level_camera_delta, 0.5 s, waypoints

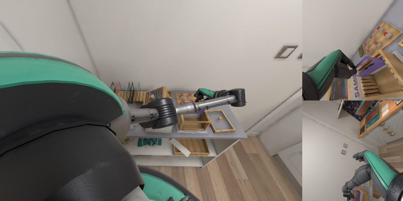R 566 114 -57, -24 -3 97, 92 32 24, 96, tips 15 -12 123, 21 106 124, 4 106 125, -13 107 122, -28 104 102. L 265 484 445, -47 88 9, 8 14 -99, 0, tips 15 -40 125, 17 -52 126, 7 -44 66, -10 -42 59, -21 -40 54. Base. Head 45 46. Camera 670, 0 72 69, 100 0 0

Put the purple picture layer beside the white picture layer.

R500500500 L500554498500500500500t501493498i500507498m500500500r500500500l500500501 B500500500 E500500
